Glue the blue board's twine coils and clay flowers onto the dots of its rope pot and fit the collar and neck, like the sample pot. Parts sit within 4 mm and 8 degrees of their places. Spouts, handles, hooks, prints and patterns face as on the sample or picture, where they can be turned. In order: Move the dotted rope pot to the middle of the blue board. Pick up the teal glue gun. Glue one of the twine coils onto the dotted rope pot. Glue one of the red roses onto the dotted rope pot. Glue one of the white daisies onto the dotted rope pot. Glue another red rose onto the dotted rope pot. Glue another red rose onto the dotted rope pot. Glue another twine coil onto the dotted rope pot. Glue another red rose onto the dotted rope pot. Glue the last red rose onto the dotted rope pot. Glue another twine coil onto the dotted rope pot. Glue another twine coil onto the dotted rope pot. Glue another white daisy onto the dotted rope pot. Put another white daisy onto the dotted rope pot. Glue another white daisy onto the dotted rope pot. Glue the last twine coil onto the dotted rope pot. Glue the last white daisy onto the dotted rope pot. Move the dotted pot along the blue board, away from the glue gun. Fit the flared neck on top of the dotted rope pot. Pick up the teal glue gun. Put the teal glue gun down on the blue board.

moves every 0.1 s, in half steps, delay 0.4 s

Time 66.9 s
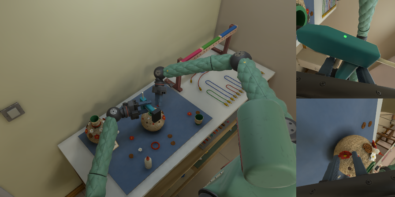C549 R507801493493570429550441437031e625714496 L499759457596500527496401514047e432778317

R465490480483500485500
R480494481491500491500
hold
R500496496
R503496499500500500500
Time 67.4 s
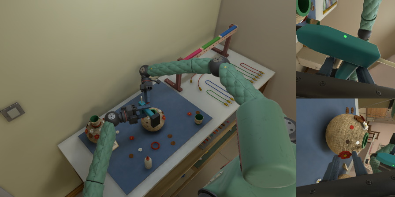C549 R491795494505550413536418455031e597720492 L497758450596500527496401514047e430778311

hold
hold
R491504473 L499496497500500500496
R485510454 L499498497500500500510
R490512453
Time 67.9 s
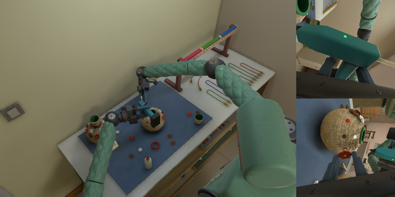C549 R488794492507546411533415459031e593721491 L497758450596500527496401514047e430778310

R503508472 L502496496
R511508483
R513506488
L501496498500500500490
R503498495500500500505
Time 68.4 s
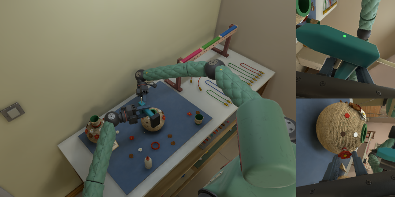C549 R486796486507545411533415459031e593723491 L497758450596500527496401514045e430778310

hold
R500498496
hold
hold
R501494498
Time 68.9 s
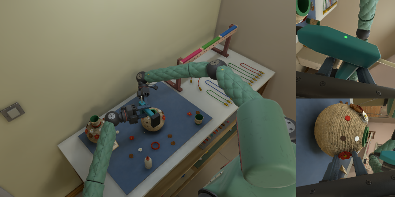C549 R488798483507545411533415459031e595723491 L498758450596500527496401514048e430778311

R501492498
Re472504493
hold
hold
hold
hold
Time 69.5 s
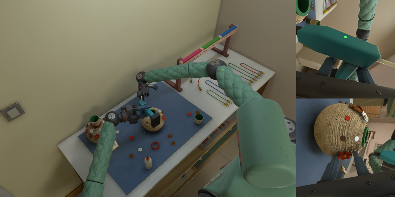C549 R488798483507545411533415459036e595723491 L498758450596500527496401514048e430778311

hold
hold
hold
R501498498
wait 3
R500498496
R499498497
R497496501
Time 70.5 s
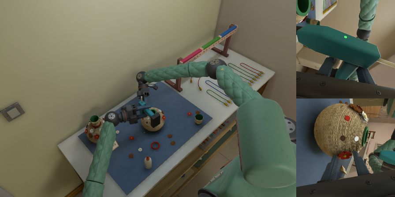C549 R488798483507545411533415459036e595722491 L498758450596500527496401514048e430778311

R495492506
R490488511
R487484512
R482484509504500502500
R473486504510502503500
R456488494520502505500
R442490482527502509500
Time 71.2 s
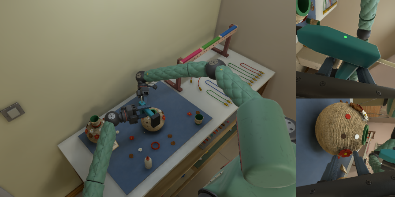C549 R486797485507545411533415459036e593722491 L498758450596500527496401514048e430778311

R428496470533504510500
R419504466537506512508e442476486
R417512465538504513500
R414514470538504513500
R413516477538504513500
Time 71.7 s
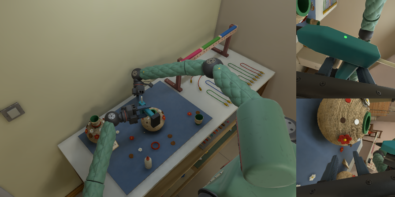C549 R477795485504555417535421449036e588719490 L498758450596500527496401514048e430778311

R414518484538504513500
R413520490538504513500 L511494496
R413522499540506513500 L523490494
R418526508538506513500e415492460 L540486491
R422532512538504513500e417498456 L555484489
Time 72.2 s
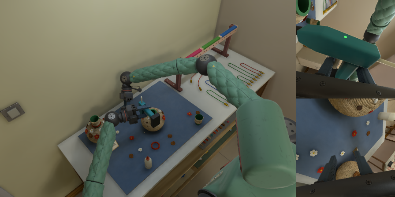C549 R455798478494579439540446426044e577711488 L497758450596500527496401514048e430778311

R433536518537504512500 L560494488
R446542518533504510500 L557508488
R465540516527504509500 L539518493e513512506
R481532511519502507500 L519522498
R495518506512502504500 L507514499
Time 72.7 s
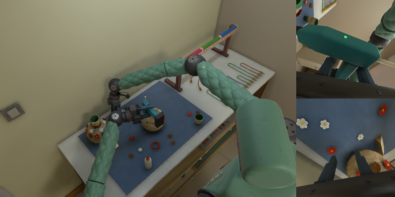C549 R433805478483594469541478411044e560705481 L504756448596500527496401514048e431779311

L505506498
hold
hold
hold
hold
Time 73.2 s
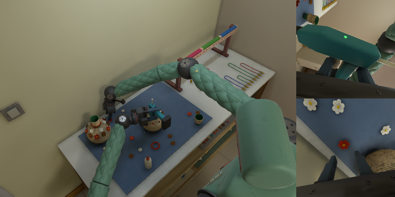C549 R424815482477597489540499408044e552705475 L512761447596500527496401514048e433781310

R504496500 L504496502
R506496501 L505496503
hold
hold
hold
R504526497 L503524499
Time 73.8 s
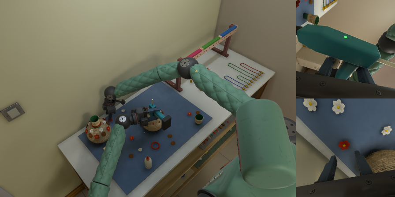C549 R424815482477597490539500408044e552705475 L512761447596500527496401514048e433782310

R504554497500500500497 L503546499
R504556497 L502546501
R500530500 L502526501
R503508499501500503497 L503510499
R504498500
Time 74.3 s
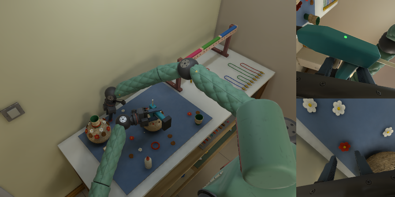C549 R425816482477597490539500408044e552706475 L513762447596500527496401514048e433782310

hold
R503496499500500500497 L504496500500500500495
hold
R501496498500500500497 L502498501
hold
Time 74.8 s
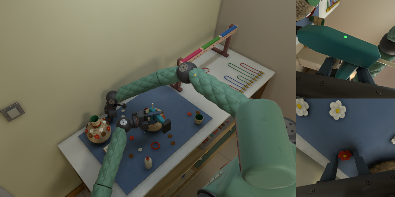C549 R425825482476597490539500408038e551712474 L513769447596500527496401514048e436785309

R503496499500500500497
hold
R503494499
R505482498502500501500 L503498499500500500503
R509468496504502500500
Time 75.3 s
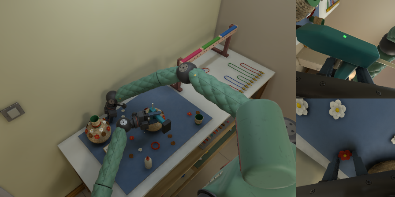C549 R425825482476597489540500408030e551712474 L513770447596500527496401514045e436786309

R517462493508502502496
R521464488510504503509 L503494499500500500497
R527468487512504504500 L496482496
R530474484513504502500 L487468489e487484503
R536476482513504502500 L470456480e478476491
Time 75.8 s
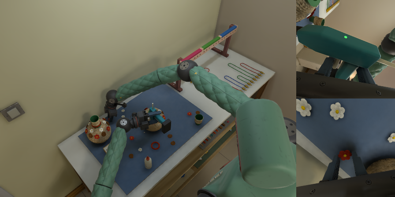C549 R425822482476597491539501408030e552709475 L513770447596500527496401514049e436786309

R537476480513504502500e509472504 L453448470e471474481
R538476481514504503509e520488510 L433448460e470474467
R542476479514504503509e526500515 L421448452e469472460
R544474479516506504509e531504518 L418452450e471472456
R547476477516506504509e534512517 L418454450e472472457
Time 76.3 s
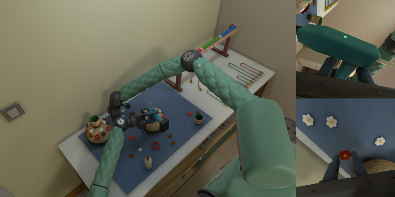C549 R433815478473596503535512407030e556695478 L508763445596500527496401513047e433783308

R553474475518506504509e536512518 L413458450e475472456
R556472472518506504509e527498513 L417460452e478472460
R562472471522506505509 L421462452
R564472470522508505509 L430464456
R570470468524508505509 L445472466
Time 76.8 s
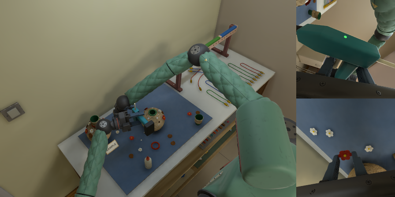C549 R443809473471594517531526409030e565689483 L487752432596500527496401514047e424775295

R576470464524508505509 L462480478
R583468463529510505509e508486502 L483488489
R587470461529510505509e499484497
R591470456530510506509e492488494
R594472455532512507509e489498495 Le499498511
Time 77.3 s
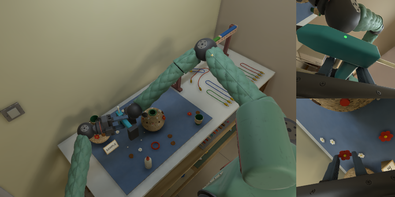C549 R459802465468587538523546414030e573684486 L468744421596500527496401514047e419768283

R597474455535512506509e482504496
R595478458533512505509e473512491
R593488462530510506509e471518490
R585496469527510505509e470526489
R564504483523508503509
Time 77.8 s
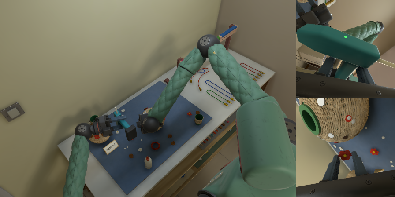C549 R480795455467573559513566426030e576679487 L467743421596500527496401514047e418767282

R543508495517506502509
R524508501508504502509
R511502501504502502509
R504498500500500500509
R503498499500500500509
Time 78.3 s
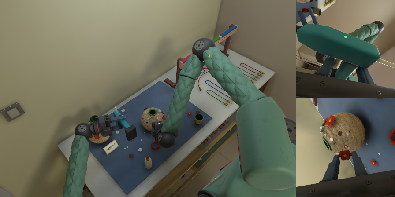C549 R501793447469553579504584445030e570682485 L467743421596500527496401513047e418767282

R499500502500500500509 L503496499500500500496
R485506512500500500509
R475512523500500500509 L503496499500500500503
R478514525500500500509
R492512521500500500509
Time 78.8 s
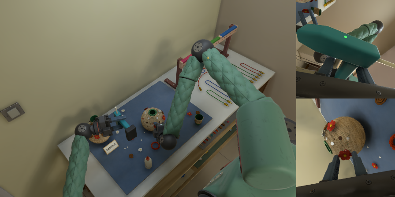C549 R503794447470551581502585447031e569684485 L467743421596500527496401513047e418767282

R501508516500500500509
R504506513500500500509
R504502509500500500509
R505500503500500500510
R504500502500502500506
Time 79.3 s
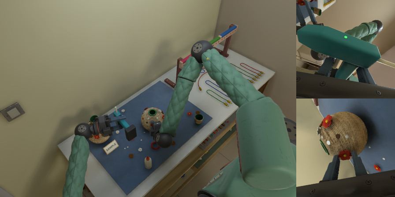C549 R499798452470551581503585447030e569686485 L467743421596500527496401513049e418767282

hold
R502498501500500500500
hold
R504494500
R503492499
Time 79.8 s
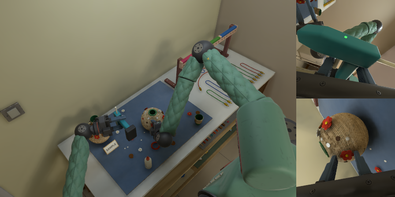C549 R499798453471551581503585448041e570686485 L467743420596500527496401513049e418767281

Re493496496
hold
hold
hold
hold
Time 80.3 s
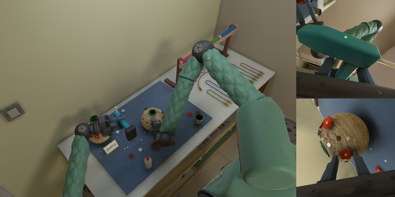C549 R499798453471551581503585447037e570686485 L467743421596500527496401513049e418767281

hold
hold
hold
R503500499
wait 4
R504498497
R504496493
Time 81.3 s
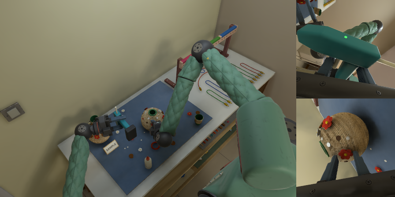C549 R499798453471551581503585447037e569685485 L467743421596500527496401513049e418767281

R504492488
R504488484
R504486482
R505486480497502501500
R508488479492504503500
R513490478483506503500
R521492479476508504500
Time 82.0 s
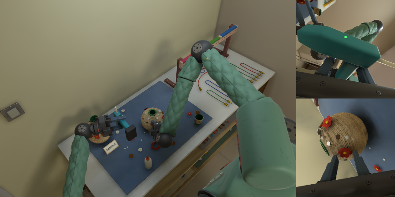C549 R499797451471551581503585447037e568685484 L467743421596500527496401513049e418767281

R531498487470510505500
R540506491468512506507
R546514498465514507500e582516528
R547516501465514507500e588516526 L505498503
R543518504466512505500e590514525 L515500510
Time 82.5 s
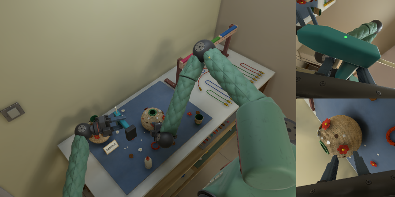C549 R501795446473559576499579439037e573686486 L467743421596500527496401513049e418767282

R540520505466512505500e590520521 L528504521
R539520506466514505500e593518520 L546508537
R540524509466514505500e591520514 L565516548
R538524510465512507500 L578518559
R535528506467512508500 L584520565
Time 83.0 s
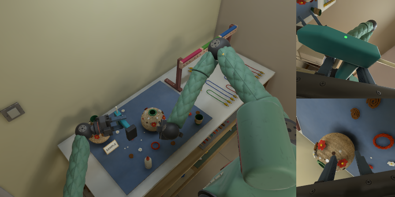C549 R512799446477578559487557419044e594689493 L468744421596500527496401513049e418767282

R533532505465514507500e591544506 L588524569
R527534505466514505500e592558499 L587528568497500501500e532524583
R522534505468512506500e578554497 L579534562e532520574
R515530501472510506500 L566534551e533518564
R508526497478508504500 L546540534e529524544
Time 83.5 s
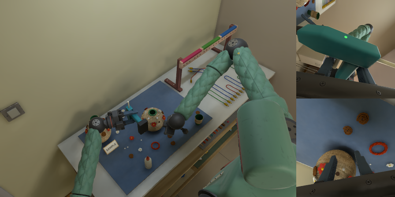C549 R521805448478591536475530408044e619694497 L483748434596500527496401513049e423772296

R502518496483506503500 L523532516e522520527
R499508497 L507520504e513512513
L501504498e506504510
Le504500511
hold
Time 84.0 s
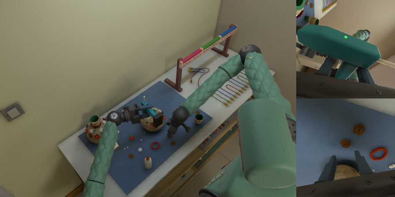C549 R526814449476596513464504407044e637704496 L502758449596500526496401514049e430778311

L501496498
hold
R498498495 L498496495
R496498494
L498496495
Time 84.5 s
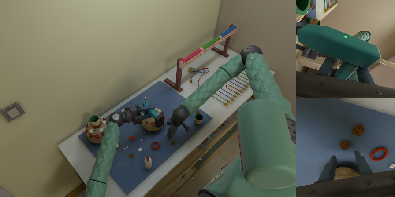C549 R526815449476597509463500407044e638704496 L503761450596500527496401514049e432779312

R499498497
hold
hold
R499528497 L499522497
R499554497500500500497 L500546496
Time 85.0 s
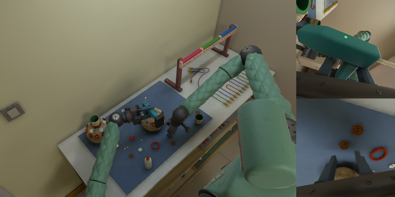C549 R526815449476597509463500407044e638704496 L503761450596500527496401514049e431779312

R500554496e478532500 L500548496
R499528497 L499524497
R501510498500500500497 L499508497
L502500496
hold
R502498496500500500497 L502496496500500500495
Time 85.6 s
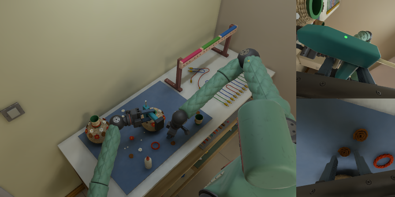C549 R525824449476597509463499407041e636710496 L503768450596500527496401515049e434783310

hold
R499498497501500498497
hold
hold
hold
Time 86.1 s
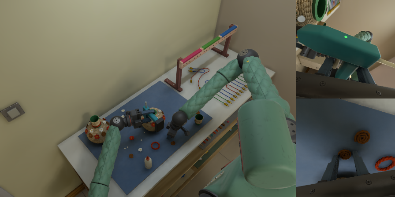C549 R526826449476597509463499407035e635710496 L503770450596500527496401514049e434783310

hold
L499496497501500498503
L499494497
L498482499
L495468506e492482521
L481464520500500500497e492476534
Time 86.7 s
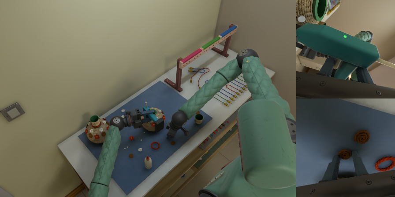C549 R525826449476597509463500407032e635710496 L503770450596500527496401514045e434783310

L470472534
L470498534
L478522525
L490528511
L497520501
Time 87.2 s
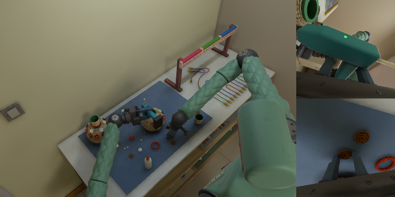C549 R525826449477597509463500407032e635710496 L500764453596500527496401514047e433781313

hold
hold
hold
L499498497500500500496
hold
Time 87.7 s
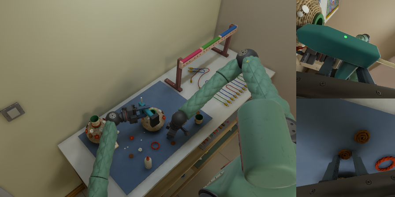C549 R525826449477597509463500407032e634710496 L496769458596500527496401514047e435781317

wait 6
R502494496 L501496498500500500503
R500484496503500499500
R497472496505502498500
R495468497508502497500
R495470497511502496500 L498492495500500500497
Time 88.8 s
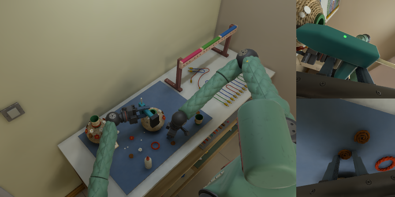C549 R525826449477597509463500407032e635710496 L496770458596500527496401514045e435781317

R493470496513502493500 L495480497
R491472496513502493500e458484504 L489464499500500500508
R488472496513502493500e453480504 L478444504
R488472496514502494500 L466430505
R487472496515504492500 L454416511e477456529
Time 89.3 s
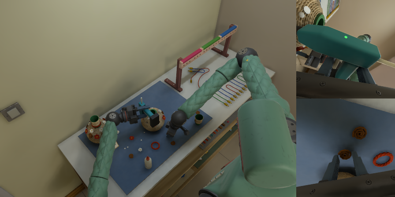C549 R525820449478597514462505408032e633708496 L496770458596500527496401514049e435781317

R487474496515504492500 L445408512e475450532
R483470494515504492500 L439404514e476446535
R482470496516502490500 L437408513
R479468494516502490500 L437408513
R479470494518504491500 L435410514
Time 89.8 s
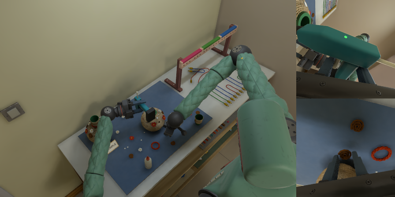C549 R522814448485595526461518410032e623704497 L490756460596500527496401514048e430775320

R476468495520504492500 L435408514e485446539
R474468494521504490500 L435410514e487444540
R470466492521504488500 L434410516e488442541
R468466493521504488500 L436414515e494444544
R465466494521504488500 L442418513e501454547
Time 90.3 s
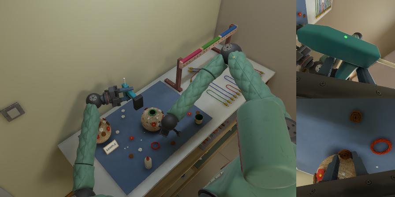C549 R517807448493592539460534415032e609700496 L473733464596500527496401514048e424762326

R462466495524506488500 L449426512e512472551
R459470493525506486500 L460442509e514482547
R453472495527506487500 L472458506
R450476497528506485500 L487474503
R446480500530506486500e398494453
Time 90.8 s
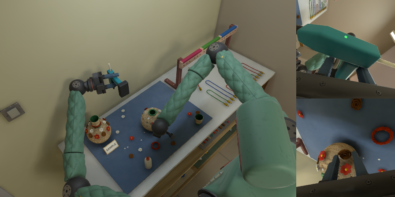C549 R510800447502584554461550423032e589695492 L458714468596500526496401514048e420747333

R450490506530506486500e401500448
R455498513529504488500e406490446
R470508519521504488500e427492454
R481502520515502492500e445482463
R495506511509502496500
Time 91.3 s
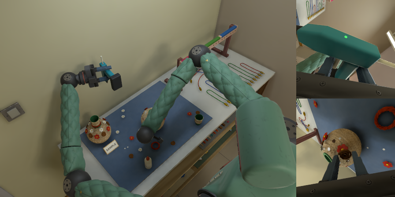C549 R497793446516566573466573441032e564692483 L449703471596500526496401514048e421744338

hold
hold
L503496499
hold
hold
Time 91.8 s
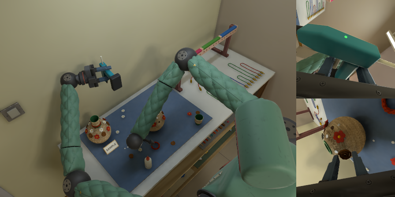C549 R489794450524550583472585456032e547688472 L449703470596500527496401514048e421744338

R504498500 L504496500
R506498501
L506496501
hold
hold
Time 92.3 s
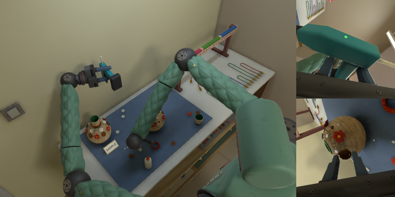C549 R489794450524550583471585457032e547688472 L449703470596500527496401514048e421744338

hold
R497504519
R495512536
R500514536
R507510521
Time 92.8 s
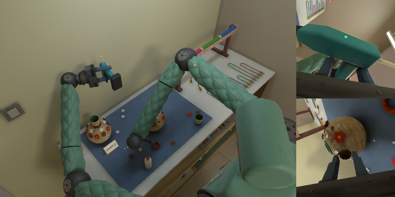C549 R489794450524550583471585456032e547688473 L450703471596500527496401514048e421744338

R512506513
R511506510
R509504504
R505500503499500502505
hold
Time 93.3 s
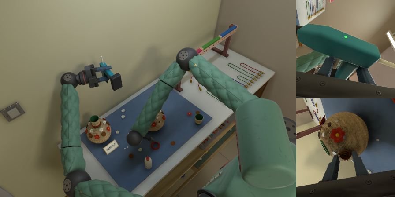C549 R489797457524550583471585457032e549689474 L450703471596500527496401514048e421744338

hold
hold
hold
R504496500
R504494500
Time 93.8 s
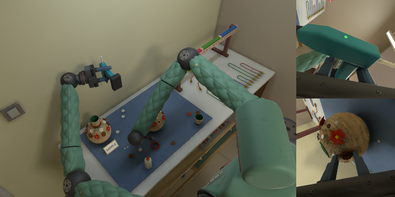C549 R489798458523551583471585456037e551689475 L449703470596500527496401514048e421744338

hold
hold
hold
hold
hold
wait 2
